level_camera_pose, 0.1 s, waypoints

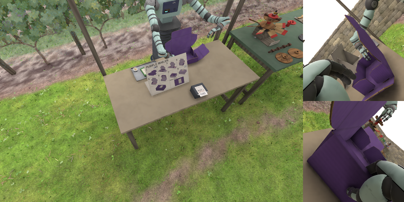R 197 1146 1222, 21 98 -1, 93 -20 32, 3, tips 14 46 101, 18 61 105, 3 62 104. L 604 996 1425, -31 93 -21, 78 38 50, 65, tips 13 0 104, 18 -78 106, 3 -77 105. Base. Camera 1964, -3 85 53, 100 3 0
R549786556521598499593480532003t500500500i500500500m500500500 L651749606469593479578538550065t500500500i500500500m500500500 B500500500

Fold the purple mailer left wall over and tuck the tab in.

R549787556521598499593480531000t502519488i499482495m500495499 L651749606469593480578537551066 B500499500
